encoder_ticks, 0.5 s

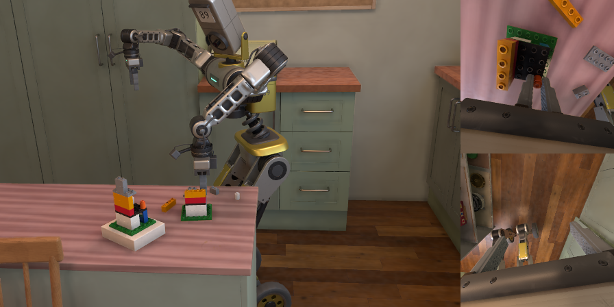R joints 137 63 -118 107 -67 98 -140, 388 -310 253, 0 0 -100, 0 -100 0, 110. L joints -2 123 -32 115 112 -49 -9, 295 468 69, 0 0 -100, -28 -96 0, 14. Torso joints 336. Base. Camera 635 1824 725, -28 -89 -36, -95 31 -3
3606,2764,700,3264,1288,3163,460,110,2021,3443,1687,3354,3328,1494,1944,14,336,0,0,2048

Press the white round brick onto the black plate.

3607,2764,700,3263,1289,3164,459,110,2036,3447,1686,3353,3341,1477,1934,29,336,0,0,2048
